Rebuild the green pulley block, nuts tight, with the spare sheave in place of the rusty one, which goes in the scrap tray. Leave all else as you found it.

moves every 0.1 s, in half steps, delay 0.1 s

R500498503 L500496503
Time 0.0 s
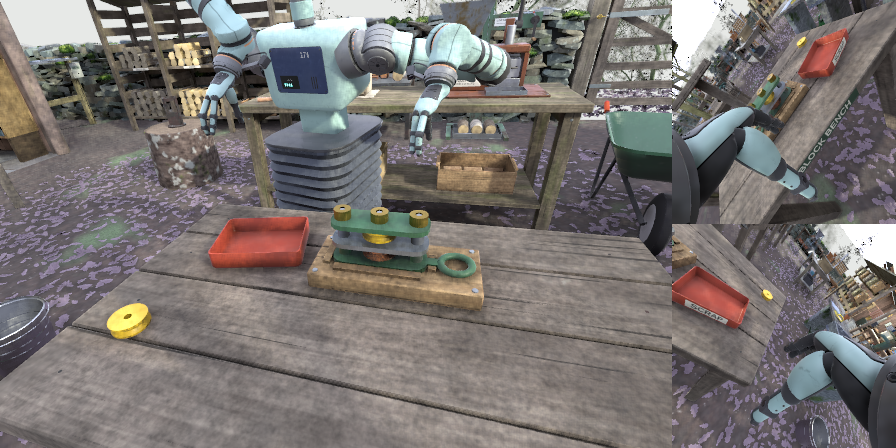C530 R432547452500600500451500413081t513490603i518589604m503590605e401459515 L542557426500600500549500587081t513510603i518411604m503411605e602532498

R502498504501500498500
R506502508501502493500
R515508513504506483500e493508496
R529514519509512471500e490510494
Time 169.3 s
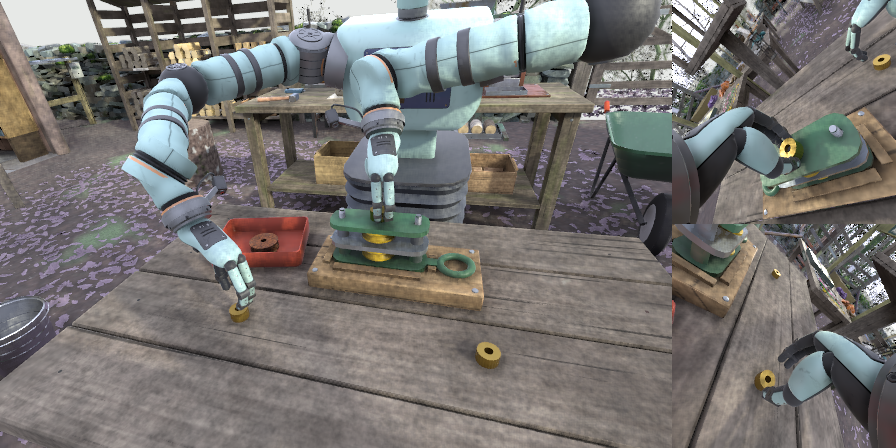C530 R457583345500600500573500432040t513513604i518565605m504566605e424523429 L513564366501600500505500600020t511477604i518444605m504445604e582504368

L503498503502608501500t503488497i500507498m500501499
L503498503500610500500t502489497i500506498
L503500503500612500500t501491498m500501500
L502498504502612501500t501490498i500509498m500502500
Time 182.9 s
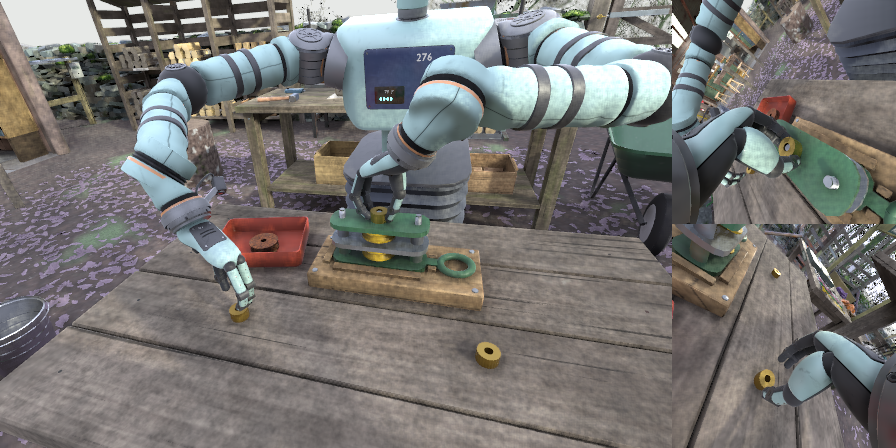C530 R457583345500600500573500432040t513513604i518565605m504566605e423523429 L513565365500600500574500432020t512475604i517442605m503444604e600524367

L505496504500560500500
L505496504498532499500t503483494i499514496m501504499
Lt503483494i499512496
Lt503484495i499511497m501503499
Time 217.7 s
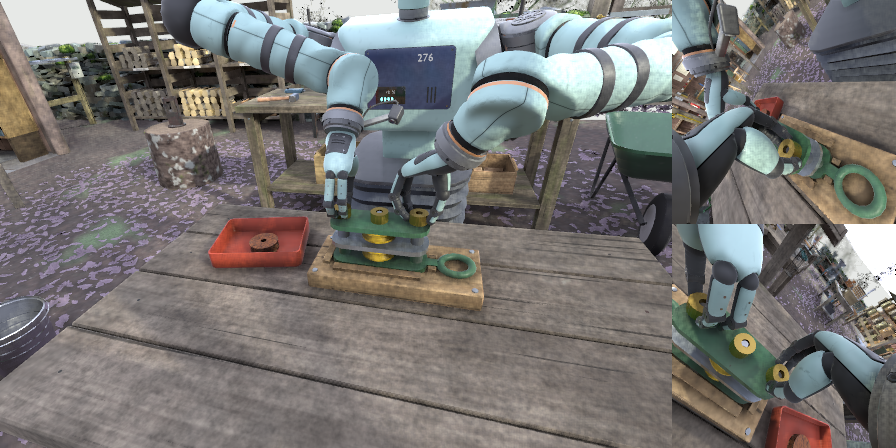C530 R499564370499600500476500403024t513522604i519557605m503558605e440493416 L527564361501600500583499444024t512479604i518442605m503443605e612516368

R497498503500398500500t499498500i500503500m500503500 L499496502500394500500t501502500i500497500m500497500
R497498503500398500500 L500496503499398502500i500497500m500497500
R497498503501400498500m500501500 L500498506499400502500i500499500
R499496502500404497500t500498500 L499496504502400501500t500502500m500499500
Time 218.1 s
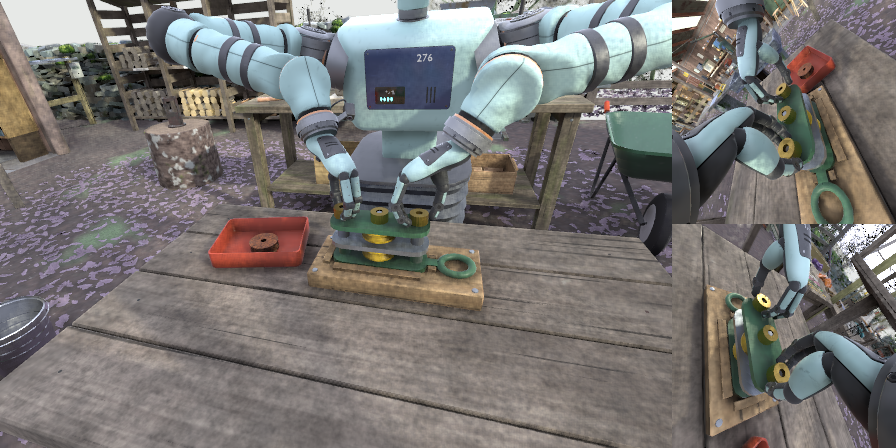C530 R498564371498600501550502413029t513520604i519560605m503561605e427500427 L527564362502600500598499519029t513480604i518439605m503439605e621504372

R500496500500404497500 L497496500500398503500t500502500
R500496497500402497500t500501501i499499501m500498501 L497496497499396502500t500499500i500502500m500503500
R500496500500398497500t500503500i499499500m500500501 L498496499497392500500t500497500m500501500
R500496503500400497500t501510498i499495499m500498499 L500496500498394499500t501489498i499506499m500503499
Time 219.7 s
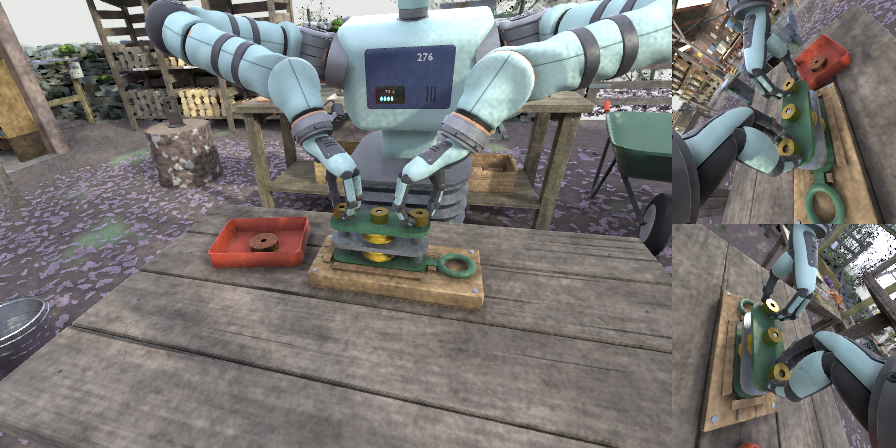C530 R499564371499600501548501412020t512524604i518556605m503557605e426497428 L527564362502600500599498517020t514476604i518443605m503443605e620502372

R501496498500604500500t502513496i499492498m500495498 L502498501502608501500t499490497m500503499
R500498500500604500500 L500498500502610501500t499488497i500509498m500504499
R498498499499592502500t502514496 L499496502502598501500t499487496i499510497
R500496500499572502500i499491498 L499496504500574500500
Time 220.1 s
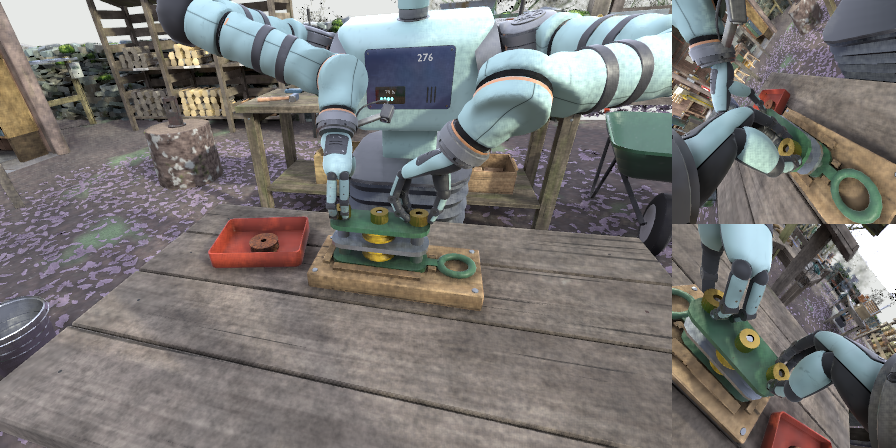C530 R499564370500600501473501404021t513524604i518556605m503557605e437492418 L527564361500600500580500440021t514476604i518443605m503443605e614514369

R499496502t501508498i499496499m500498499 Lt500493498i500505499m500502499
R497496503500488500500t500501500i500501500m500501500 L497496503500486500500t501500500i501500500m501500500
R499496504500446500500t500499500i500502500 L499496504498442499500t501501500i501498500m500499500
R499498504501416498500i500502500m500502500 L499498504498412499500t501501500i500498500m500498500
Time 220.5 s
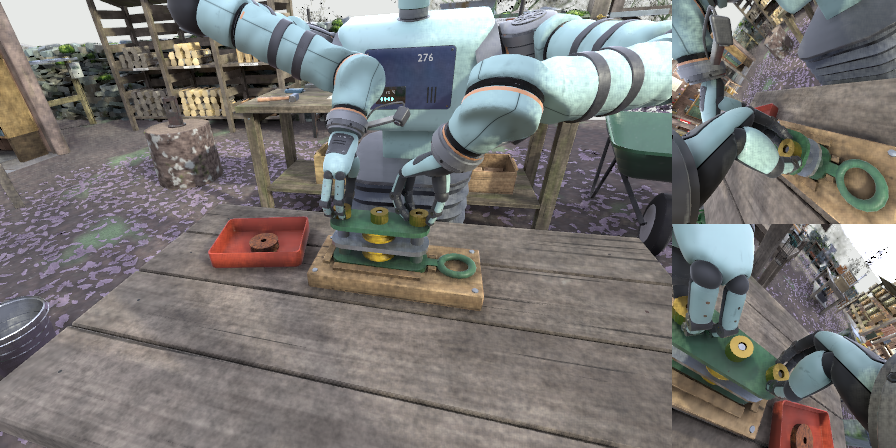C530 R499564370499600500463500407023t513522604i518557605m503558605e444489415 L527564361500600500573500432023t513478604i519443605m503443605e609517368

R497498503501400498500t499498500i500502500m500503500e421540553 L499498502500396500500t501501500i500497500m500498500e557458517
R497498503498396499500t499498500i500502500m500503500 L499498502499394502500t501502500i500497500m500497500
R499496504498400499500i500503500 L500496503499398502500t500503500
R499496502500404497500t500497500i500501500m500501500 L499496504500402500500t500502500
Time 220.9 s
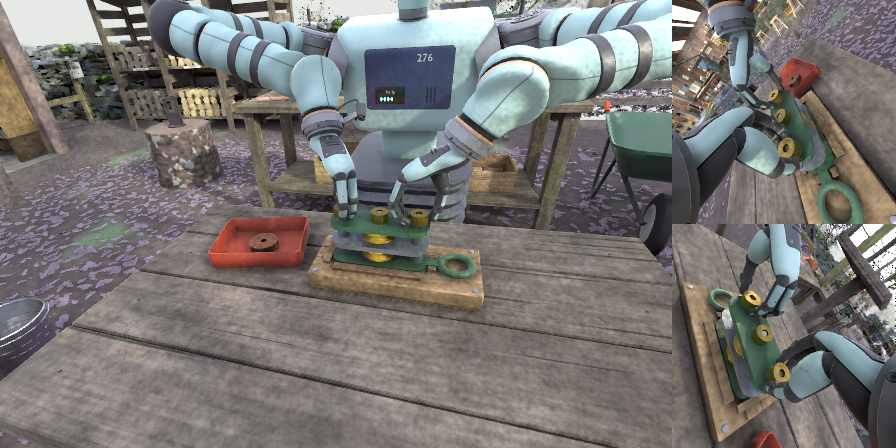C530 R499564371498600501534501406028t513520604i518560605m503561605e429497425 L527564361501600500600499502027t513480604i519439605m503440605e620508371

R498496499500406497500 L500496503500404500500t500502500i499500500
R498496499498404499500e490548499 L498496499499400502500t500502500
R500496497500402497500t500502500i500498500m501498500 L498496499499396502500t499499500i499502500m500503500
R500496500501400496500t500504500m501500501 L497496500499394502500t500496500m500501500
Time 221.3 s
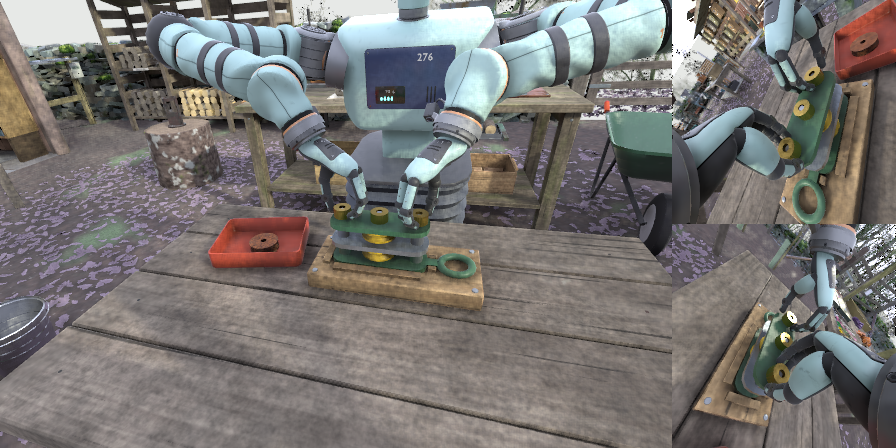C530 R498564371498600500588502453030t513518604i518561605m503561605e425502428 L527564362501600501571499570030t513482604i518439605m503439605e617500371

R500496503500400497500t501511498i499494499m501498500 L497498500497396500500t500489498i500506499m500503499
R500496503498418499500t500504500i500496500m500497500 L500496500498414499500t500497500i500504500m500504500
R502496504500446500500t500498500i500499500m500495500 L502494501498442499500t499500500i500500501m501500500
R503496503500490500500t499502500i500498500m500499500 L502496501498488499500t502490498i500504499m500502500
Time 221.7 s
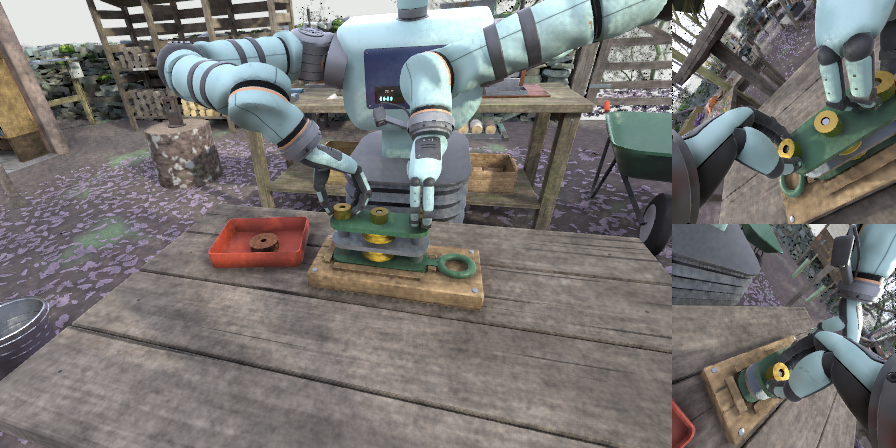C530 R498564370500600500599500517024t514523604i518558605m504559605e430513421 L527564361499600500511500599024t512479604i518442605m503442605e599493369

R504498501500534500500t500514496i499491498m500497499 L502496501498534499500t503480494i499511497m500505498
R503498503499572502500t501523492i499486495m500495497 L503498503501574498500t503474490i499516494m500508497
R502498501499594502500t501515496i500492498m500496499e468456538 L504498501501598498500t502476491i499514495
R503498500500598500500t502515496i500491498m500496499 L503496500500604500500t502476491i500516495m501509497
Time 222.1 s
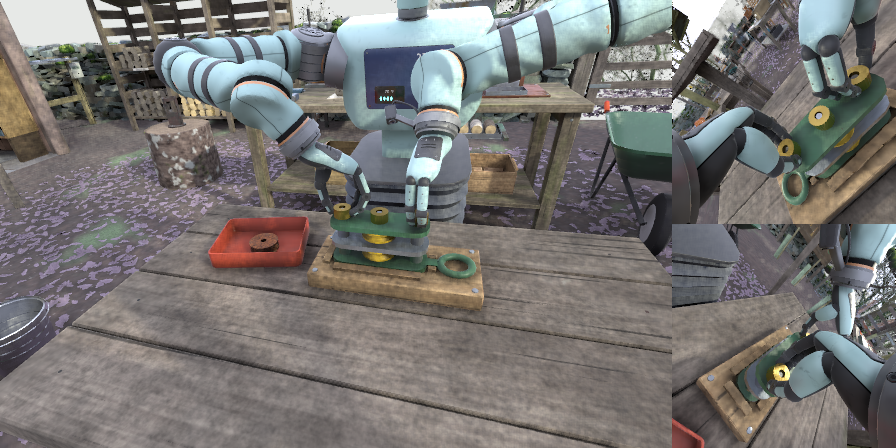C530 R498564371499600500599501483021t512524604i518556605m503558604e427512424 L527564362501600501543499590020t513476604i517443605m503443604e604496369

R503496500500596500500t503518494i499488496m500495498 L503498500500602500500t501477491
R502496501500594500500t503520493i499487496m500494498 L503498500502602501500t501478492i499515496m501508498
R502498501498594499500t503523492i499485495m500492498 L503498500502600501500t500480493i499513496m501507498
R500498500498598499500t503521493i499486496m501493498 L501498498499602502500t500483494i499511497e510542498
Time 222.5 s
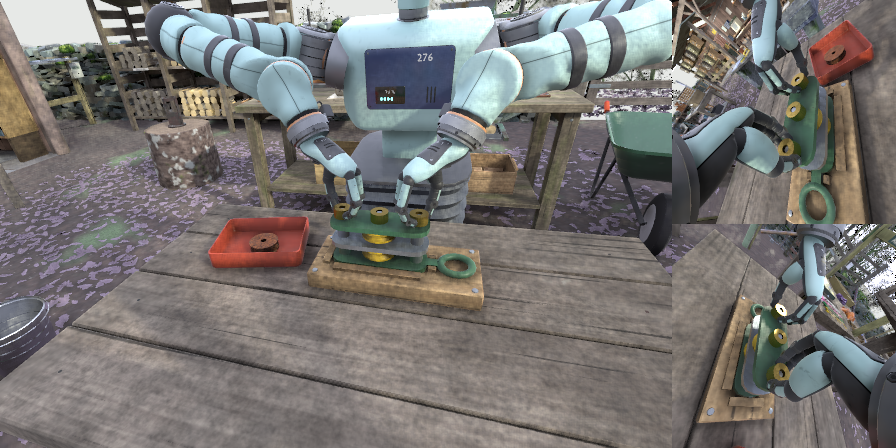C530 R498564371499600501562502422020t512524604i518556605m503557604e426498428 L527564362502600500594498534020t513475604i518443605m503443605e620503371

R500496500498602499500 L501498498500606503500t500485495i499510497m500506498
R501496498499604502500t503517494i498487496 L500498500502608501500t500487496i499509497
R500496497499606502500t503515495i498489496m500494498 L500498500502610501500t499488497i499508498m500505499
R498496499499592502500t503513496i499490497m500495498 L499496502502596501500t499489497
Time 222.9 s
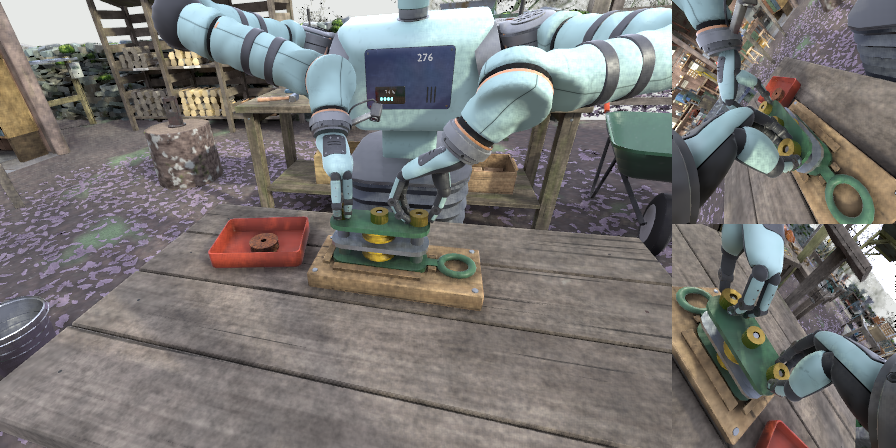C530 R499564370500600501490501401020t513524604i518556605m504557605e434494421 L527564362501600499590499456020t513476604i518443605m503443605e618512370

R499496502499568502500i499491498m500496499 L499496502502572501500t499488497i499509498
R499496502499542502500t501512497i500493498m500498499 L497496503502544501500t499487496m501505498
Rt501513497i499492498 L497496503500518500500
R499496502500504500500t501512497i499493498
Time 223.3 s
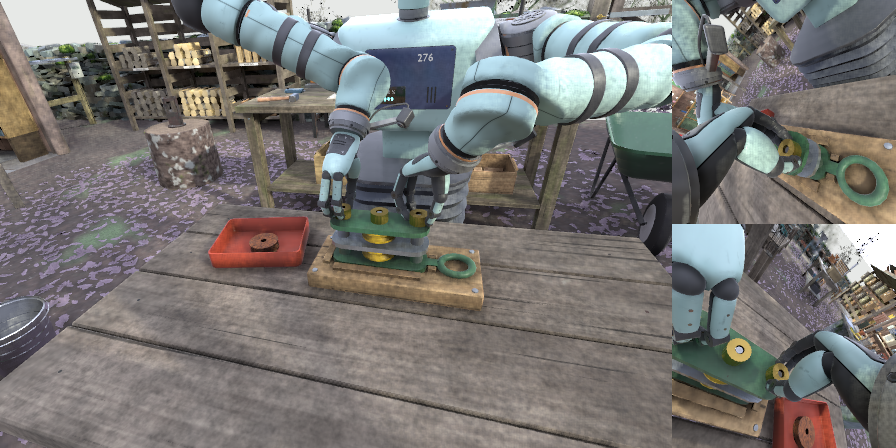C530 R499564370500600500448500414021t514523604i518556605m503557605e447488413 L527564361500600500561500420021t513477604i518444605m503443605e607517367

Rt501510498i499494499m500498500 Lt499488497i500507498m500504499
Rt501512497i499493498 L499496502500500500500
Rt501513496m500497499
R497496503500494500500t501510497i500494498m500498499 L497498503500496500500t499492498i499505499m500503499
R497498503500476500500t500503500i500498500m500499500 L499498504500476500500t500498500i500501500m500501500
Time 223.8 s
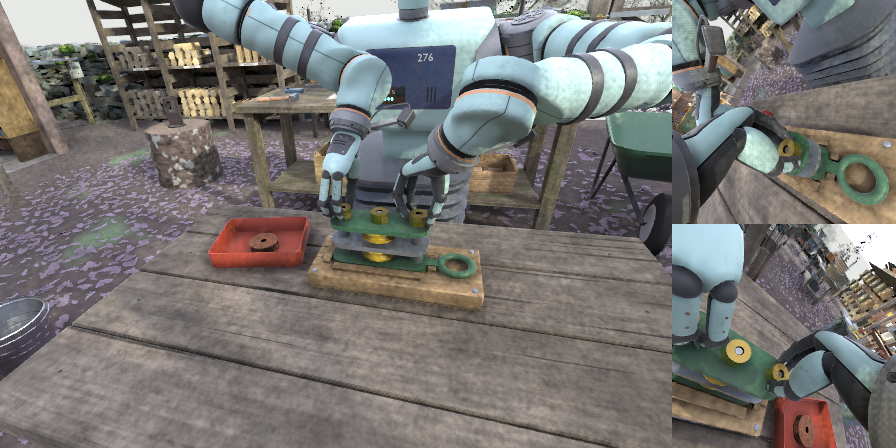C530 R499564370500600500448500415021t513523604i518556605m503557605e447488413 L527564361500600500560500420021t512477604i518443605m503443605e606517367

R499498502500454500500t500499500i500501500m500501500 L499496504500452500500t500501500i500499500m500499500
R500496503500428500500t499498500i500502500m500502500 L497498503498422499500t501501500i500499500m500499500
R499498504500406500500t499498500i500502500m500503500 L499498502498400499500t501502500i500498500m500498500e560464516
R498498506500396500500t499498500i500503500m500503500 L499498502500392500500t501502500i500498500m500497500
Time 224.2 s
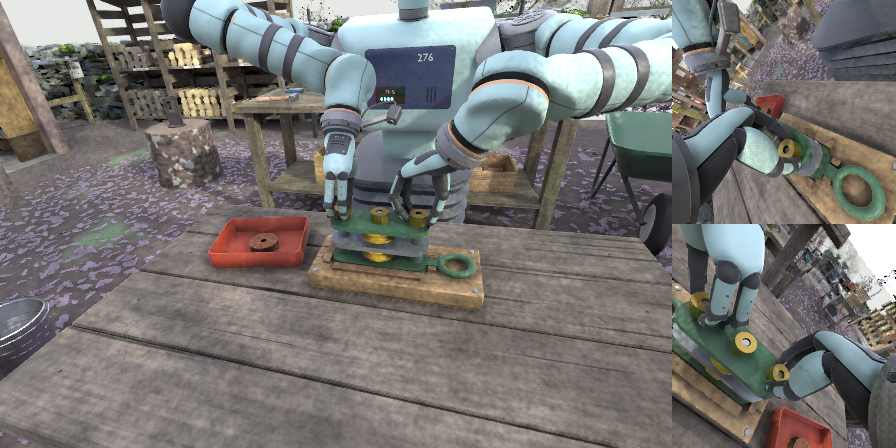C530 R499564370500600500479500402024t514521605i518558605m503558605e438493418 L527564361501600500585499447024t512479605i518442605m503442605e614515369

R498496506501396498500t500497500i500503500m500503500 L500498503499392502500t500503500i500497500m500496500
R497498503501400498500 L500496503499398502500m500498500
R500498500498404499500i500501500 L500496503500400503500t500503500
R501496498498404499500t500498500e490538502 L499496502500398503500
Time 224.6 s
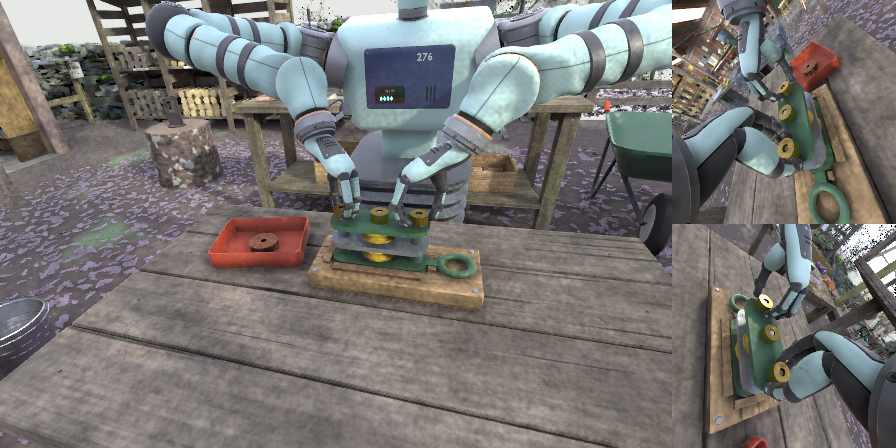C530 R498564371498600501553502415030t513518605i518561605m503561605e426498428 L527564362501600500597499525030t512481605i518439605m503438605e621503372

R500496500500402497500t499503500i500498500m501499500 L498496499499396502500t501498500i499502500m500502500
R499496502500400497500t499504500 L497496497498394499500t501496500m501501500
R500496503500398497500t500511498i500494499m501497500 L497496500498392499500t501488498i499507499m501503499
R502496504501414498500t500503500i500496500m500497500 L500496500497410500500t500496500i500504500m500504500
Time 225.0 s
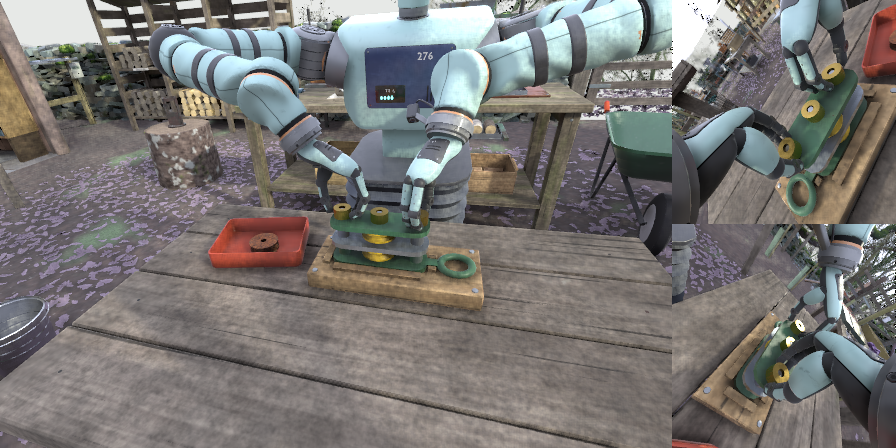C530 R498564370499600500596501474029t513519605i518560605m503561605e426508426 L527564362500600501551499586029t513481605i518440605m503440605e610499369

R503498503500440500500t500499500i500499500m500495500 L502496501498436499500t500494498i500504499m500503499
R504496501500482500500t500506498i500496499m500498499 L502496501498480499500t502485496i500508498m500504499
R503496503500526500500t501517495i499490497m500496499 L502496501498526499500t504475491i499515495m500507497
R502498504499564502500t502527490i499484495m500494498 L503496503501566498500t504475491i499515495
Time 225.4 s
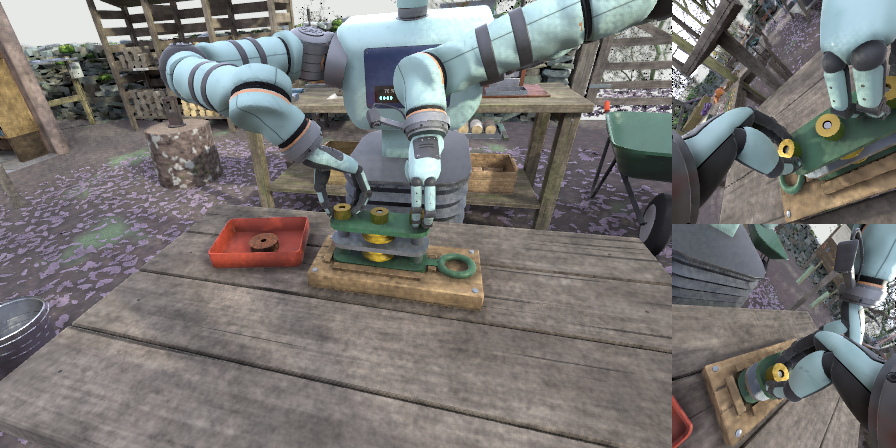C530 R498564370500600500599500517024t514521604i518558605m504558605e431514420 L526564362499600500508500600022t512478604i518443605m503443605e597494369

R502498501499590502500m500493497 L502496501501594498500t503475491i499516495m500508498
R503498500499598502500i499484495m500492497e480442530 L503496500500606500500t502477491e589536510
R503498500500598500500t502523491 L504498501499606502500t502479492i500514495m501507498
R502498501500596497500t502522492i499486496m500494498 L503498500500604500500t501482494i500513496m501506498
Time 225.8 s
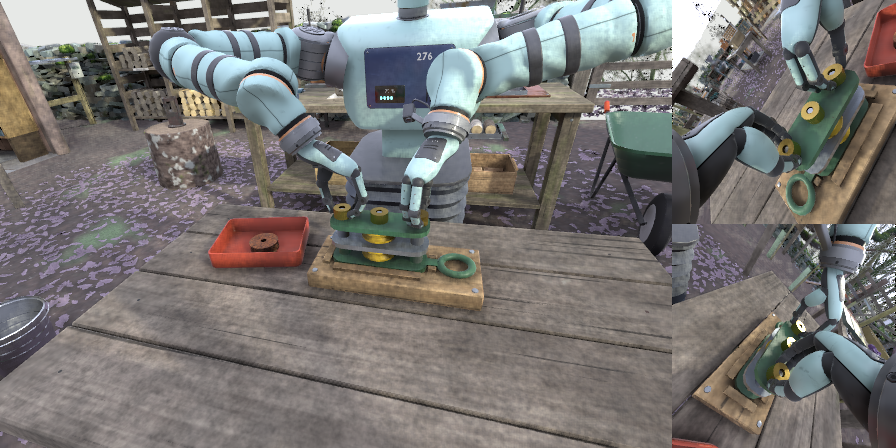C530 R498564371498600500590501457020t513524604i518556605m503557604e425505428 L527564362501600501565499576020t513476604i517443605m503443605e614501370

R502498501498594499500t502520493i500487496 L503498500502602501500t501485495i500511497m501505498
R500496500500596500500t502518494i500488497m501495499 L501498498502600501500t500487496i500510497
R501496498498598499500t502517495i500489497 L501498498502600501500t500488497i500509498m501504499
R501498498497600500500t502515496i499490497m501495499 L500496500502604501500t499489497
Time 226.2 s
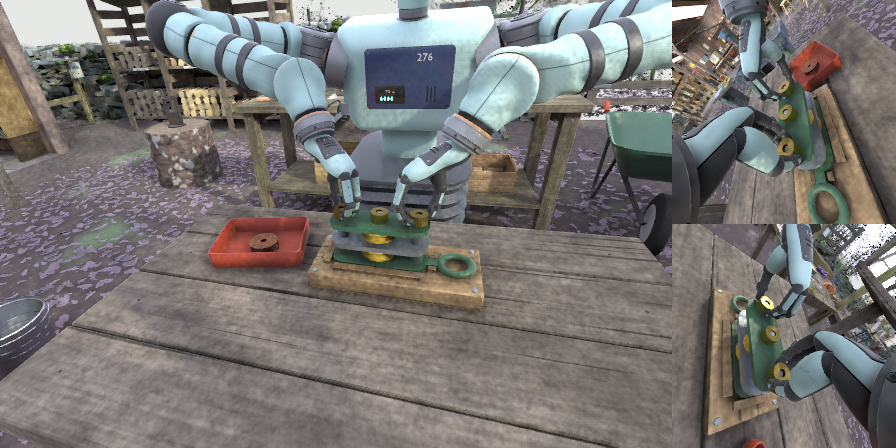C530 R498564371499600501539501408020t512525604i518557605m503558605e427497427 L527564362502600500600498508020t514476604i518443605m503443605e621505371

R501498498500602500500t502514496m500496498 L499496502502610501500t499488497i499509498
R498496499500594500500t502513497i499492498m500496499 L500498503502600501500
R499496502499572502500t502512496i499493498m500497499 L500496503502576501500
R499496502499536502500t501507498i499496499m500499500 L497496503500538500500t500494498i500505499m500502499
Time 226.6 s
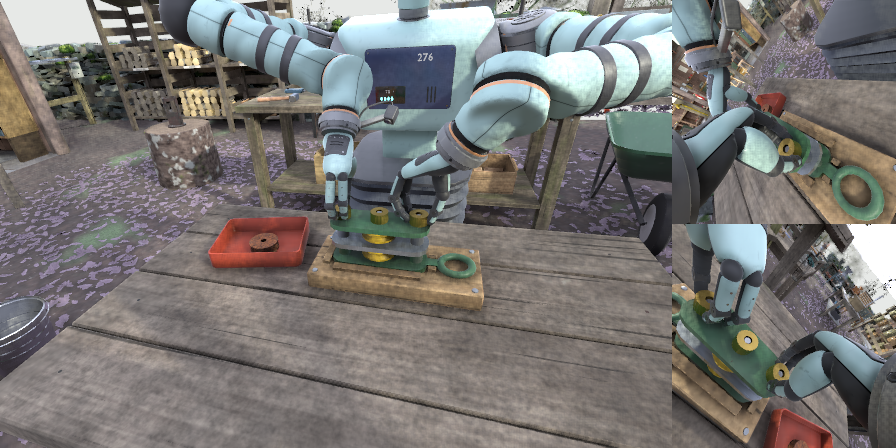C530 R499564370500600500467500406021t512523604i519556605m504557605e441492416 L527564361500600500576500435021t513476604i518443605m504443605e611515368

R499496502500492500500t500501500i500499500m501500500 L497496503500490500500t501500500i500501500m500501500
R497498503500452500500t500499500i500501500m500501500 L499496504500448500500t501501500i500499500m500499500
R499498504501420498500i500502500m500502500 L499498504498414499500t501501500i500498500m500498500e556474514
R499498504501404498500t499499500i500503500m500503500e425538552 L499498502498398499500t501502500i500497500m500497500
